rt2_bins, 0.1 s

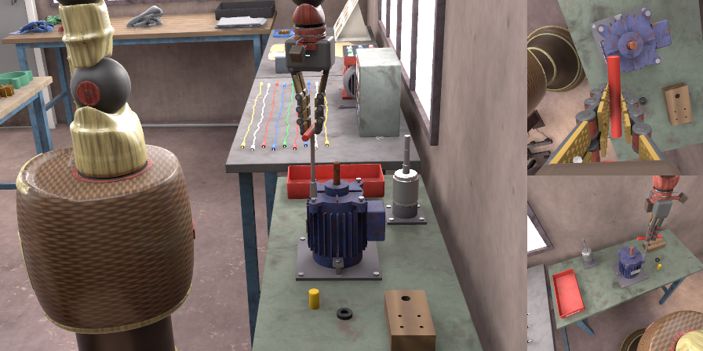R 460 -182 352, 0 0 -100, 87 -48 0, 13. Base. Camera 153 -1464 796, 14 91 -39, 98 -18 -5

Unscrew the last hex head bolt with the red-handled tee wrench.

0 128 128 128 128 128 86 254 128 128 128
